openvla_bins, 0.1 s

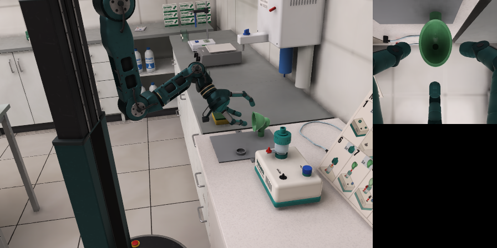R 220 -40 1280, 85 41 32, 16 -79 60, 74, tips 0 -45 152, 39 23 152, -39 23 153. Base. Camera 682, -7 -89 -46

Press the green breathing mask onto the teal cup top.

129 128 128 128 128 128 128 128 128 128 128 128 128 128 128 128 128 128 128
